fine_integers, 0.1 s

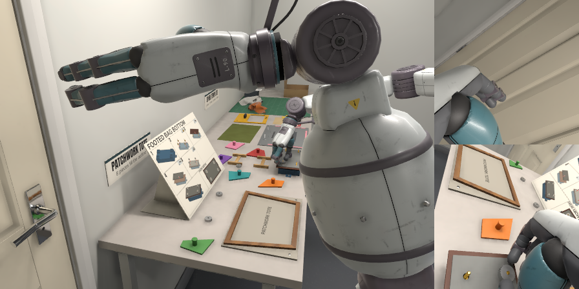R 689 -571 50, 0 -1 -100, 50 87 0, 15, tips 24 33 133, 26 82 135, 9 54 92. L 839 366 588, 89 -45 -9, -43 -88 19, 119, tips 21 14 152, 30 -130 154, 6 -130 154. Base. Camera 608 736 636, 26 -89 -36, -96 -28 -1
68872,-57068,4954,8049,30339,-71,1453,2419,3346,13335,2567,8245,13490,892,5433,9240,83864,36552,58805,20208,-2794,17634,11900,2142,1353,15194,2994,-12963,15359,579,-13014,15447,0,0,0

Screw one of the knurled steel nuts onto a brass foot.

68873,-56951,4754,609,31476,-276,1491,2440,3309,13332,2532,8245,13480,893,5435,9252,83896,36586,58767,20202,-2798,17628,11900,2134,1348,15194,2994,-12955,15362,577,-13005,15450,-5,-4,-1
